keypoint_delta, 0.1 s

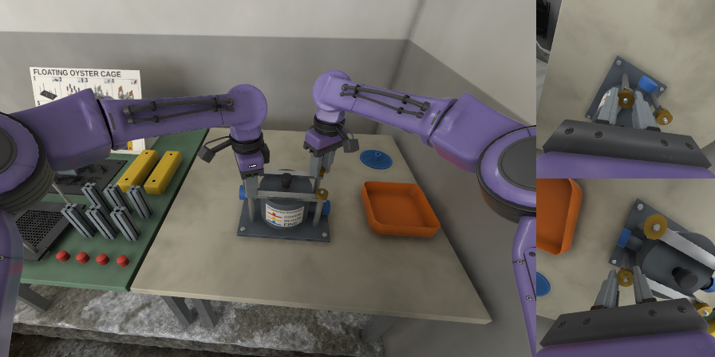R 139 414 488, 0 100 0, -85 0 -53, 27. L -44 414 419, 0 100 1, -27 0 96, 27. Base. Camera 557, 0 67 74, 100 0 0

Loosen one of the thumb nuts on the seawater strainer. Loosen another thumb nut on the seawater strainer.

R500499502466501494534500506 L501500502496501463504500532 B500500500
